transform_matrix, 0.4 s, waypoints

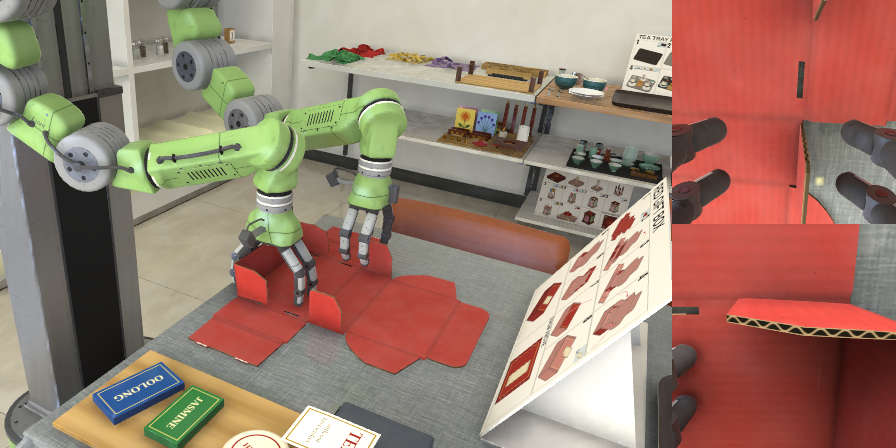R 462 -46 16, 0 0 -100, -100 -4 0, 105, tips 18 -62 146, 18 60 147, -18 59 147, -18 -67 146. L 568 106 53, 0 -5 -100, -3 100 -5, 69, tips 19 42 145, 18 -43 144, -18 -43 144, -18 43 144. Base. Camera 948 -790 551, -40 81 -42, 88 47 6
right matrix: 0.044 -0.999 0.000 0.462 -0.999 -0.044 -0.003 -0.046 0.003 0.000 -1.000 0.016; gripper: 0.105; thumb: 0.018 -0.062 0.146; index: 0.018 0.060 0.147; middle: -0.018 0.059 0.147; ring: -0.018 -0.067 0.146
left matrix: -1.000 -0.031 0.004 0.568 -0.031 0.998 -0.052 0.106 -0.003 -0.052 -0.999 0.053; gripper: 0.069; thumb: 0.019 0.042 0.145; index: 0.018 -0.043 0.144; middle: -0.018 -0.043 0.144; ring: -0.018 0.043 0.144
base: 0.000 0.000 0.000

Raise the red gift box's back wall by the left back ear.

right matrix: 0.046 -0.998 -0.051 0.458 -0.999 -0.046 -0.001 -0.048 -0.002 0.051 -0.999 0.005; gripper: 0.104; thumb: 0.018 -0.060 0.147; index: 0.018 0.061 0.147; ring: -0.018 -0.066 0.147
left matrix: -0.999 -0.032 -0.004 0.562 -0.032 1.000 0.000 0.121 0.004 0.000 -1.000 0.055; gripper: 0.070; thumb: 0.019 0.043 0.145; index: 0.018 -0.043 0.145; middle: -0.018 -0.043 0.146; ring: -0.018 0.043 0.145
